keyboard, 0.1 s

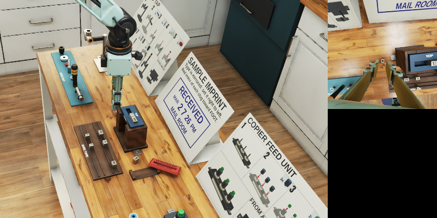R -69 1085 1274, 0 100 -1, 15 0 -99, 28. Camera 1160, 7 65 75, 99 -10 0

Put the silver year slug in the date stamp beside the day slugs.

> f1
